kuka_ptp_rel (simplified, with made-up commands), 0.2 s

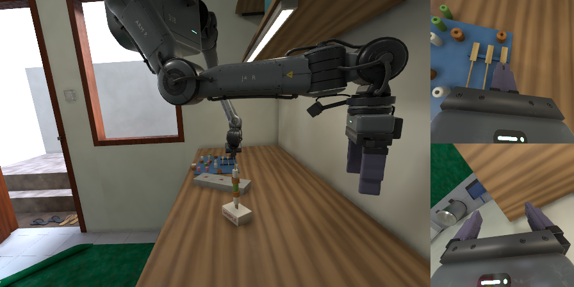R joints 25 -3 -6 71 1 -96 5, 570 -191 234, 0 0 -100, 0 100 0, 94. L joints -18 50 -44 82 -30 -74 11, 65 519 44, -26 65 -71, 93 37 0, 2. Torso joints 679. Base. Camera 459 -632 394, -40 89 -21, 92 40 -6

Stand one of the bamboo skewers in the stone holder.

R: PTP_REL {A1 0.04, A2 0.07, A3 0.05, A4 0.02, A5 -0.03, A6 -0.04, A7 -0.04}
L: PTP_REL {A1 -3.69, A2 2.53, A3 3.72, A4 8.56, A5 -2.91, A6 0.92, A7 1.35}
L: GRIP(0.0)
